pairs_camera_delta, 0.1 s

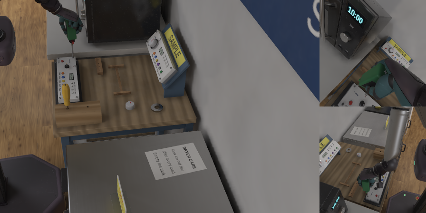R -422 -360 1943, -5 76 65, 94 -20 30, 36, tips 16 21 124, 25 71 125, 6 72 125, -10 43 56, -22 42 51. Base. Camera 1209, 5 -76 -65

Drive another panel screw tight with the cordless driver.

position x=+0 y=-4 z=-3 rotation rx=+0.1 ry=-2.7 rz=-2.2 grip=-15 thumb thumb_x=+12 thumb_y=+39 thumb_z=-16 index index_x=-3 index_y=-20 index_z=-5 middle middle_x=-1 middle_y=-22 middle_z=-9 ring ring_x=+0 ring_y=+0 ring_z=+0 little little_x=+1 little_y=-1 little_z=+1 | base forward=+0 left=+0 turn_left=+0.0
